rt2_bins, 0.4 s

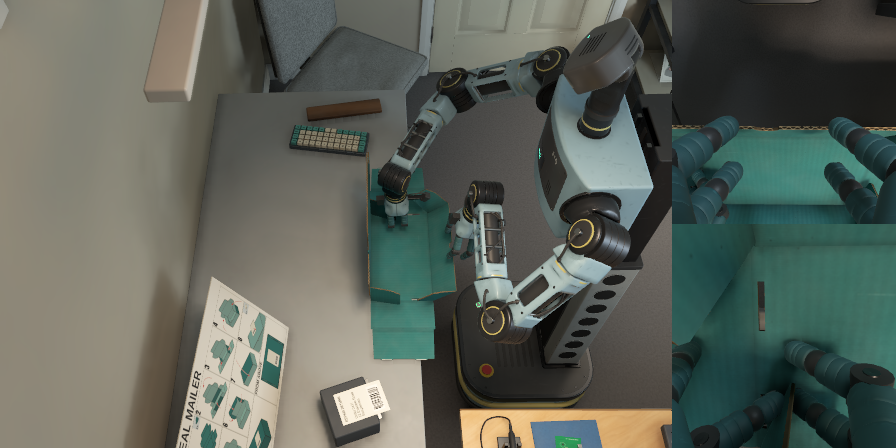R 439 -118 816, -7 -12 -99, -1 99 -12, 56, tips 19 -64 131, 19 8 130, -19 9 127, -19 -7 124. L 294 17 892, 22 0 -98, 1 100 0, 60, tips 18 38 131, 19 -38 131, -19 -38 131, -19 38 131. Base. Camera 530 951 2409, 4 -55 -83, -100 -1 -5

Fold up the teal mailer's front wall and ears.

0 128 128 128 128 128 128 89 128 128 128 128 128 128 128 128 128 128 128 128 129 128 121 128 128 128 118 128 128 128 128 128 128 128 128 128 128 128 128 128 128 128
